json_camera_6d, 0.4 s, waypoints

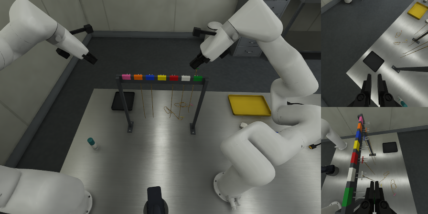R 148 -184 675, -65 54 53, 3 -68 74, 1. L -311 -217 719, 41 28 87, 62 61 -49, 13. Camera 802, 0 -63 -78
{"right": {"position": [0.148, -0.184, 0.675], "rotation": [-0.759, -0.497, -0.422, 0.034, -0.676, 0.736], "gripper": 0.001}, "left": {"position": [-0.311, -0.217, 0.719], "rotation": [0.667, -0.741, -0.078, 0.622, 0.612, -0.489], "gripper": 0.013}}

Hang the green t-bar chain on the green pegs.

{"right": {"position": [0.147, -0.163, 0.663], "rotation": [-0.758, -0.497, -0.422, 0.034, -0.677, 0.736], "gripper": 0.000}, "left": {"position": [-0.311, -0.217, 0.719], "rotation": [0.667, -0.741, -0.078, 0.622, 0.612, -0.489], "gripper": 0.013}}
